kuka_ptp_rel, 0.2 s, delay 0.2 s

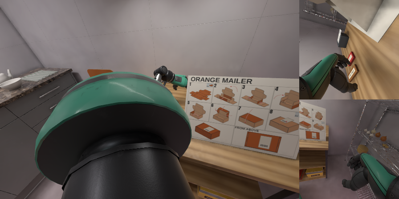R joints 2 66 8 124 85 -60 10, 442 -242 941, -5 36 -93, 92 37 9, 45, tips 15 17 124, 21 77 126, 4 77 125, -12 77 122, -27 80 109. L joints 8 32 56 89 57 -80 -92, 393 665 862, 34 45 -83, -83 56 -4, 67, tips 15 -6 124, 21 -88 126, 4 -88 125, -12 -89 122, -27 -89 109. Torso joints 234. Base. Head 76 36. Camera 81 85 1298, 11 78 -61, 96 -24 -13

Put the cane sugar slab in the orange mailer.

R: GRIP(44.7)
L: PTP_REL {A1 8.82, A2 4.41, A3 -6.65, A4 -14.10, A5 -0.04, A6 4.99, A7 -4.24}
L: GRIP(66.9)
